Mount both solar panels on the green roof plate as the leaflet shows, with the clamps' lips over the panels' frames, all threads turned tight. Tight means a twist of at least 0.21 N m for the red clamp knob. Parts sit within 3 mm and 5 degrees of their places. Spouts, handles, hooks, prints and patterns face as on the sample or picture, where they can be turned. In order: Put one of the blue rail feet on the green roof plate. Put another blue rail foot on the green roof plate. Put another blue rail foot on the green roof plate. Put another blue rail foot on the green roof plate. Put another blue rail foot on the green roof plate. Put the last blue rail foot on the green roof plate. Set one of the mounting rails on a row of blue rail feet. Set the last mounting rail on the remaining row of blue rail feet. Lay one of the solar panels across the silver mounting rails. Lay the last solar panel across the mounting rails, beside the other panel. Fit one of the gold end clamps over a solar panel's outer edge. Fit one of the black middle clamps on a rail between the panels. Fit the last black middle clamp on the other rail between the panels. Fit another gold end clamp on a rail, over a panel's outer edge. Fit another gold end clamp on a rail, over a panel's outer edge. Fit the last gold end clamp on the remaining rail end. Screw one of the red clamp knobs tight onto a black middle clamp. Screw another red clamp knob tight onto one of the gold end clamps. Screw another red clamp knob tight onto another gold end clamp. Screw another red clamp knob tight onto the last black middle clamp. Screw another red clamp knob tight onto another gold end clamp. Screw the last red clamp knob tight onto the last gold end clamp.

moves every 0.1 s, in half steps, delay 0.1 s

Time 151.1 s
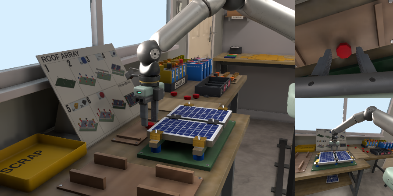C515 R501590501500600500557500582046e571487536

hold
hold
R500500500501500502460
R500500500502500501460
R500500500500500500469
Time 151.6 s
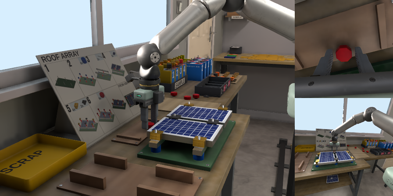C515 R501592501500600500557500582031e571487535

R500500500
hold
hold
hold
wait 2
R500488500
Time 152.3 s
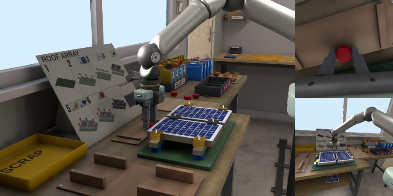C515 R501591501500600500557500582030e571487535

R505470497500496500500
R517446491500484500500
R535428481500468500500
R560426468501448498500
R578436457501430498500
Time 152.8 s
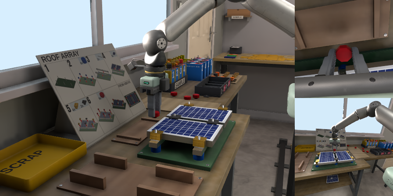C515 R509577497500600500536500593030e578475537

R591458450500416500500e541450517
R598478446500410500500e535462517
R601492445501410498500
R599498444501412498500
R591502450499418498500
